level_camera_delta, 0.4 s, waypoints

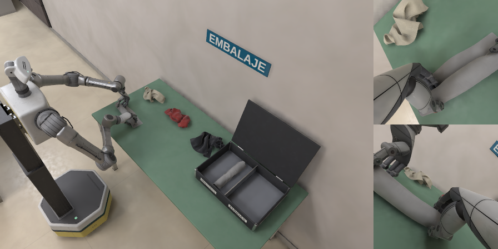R -389 1573 1434, 32 91 26, 71 -42 57, 34, tips 14 23 135, 25 72 136, 6 74 137, -11 69 132. L -500 1568 1592, -47 79 -39, -62 -61 -50, 33, tips 14 -24 135, 25 -73 136, 7 -73 136, -11 -64 131. Base. Camera 1603, 2 75 67, 100 -2 0

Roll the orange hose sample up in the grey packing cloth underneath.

R501501500500500500486t503527493i498485496m500490497r500494498 L498498500501500499512t499505499i500490499m500489499r500481500 B500500500
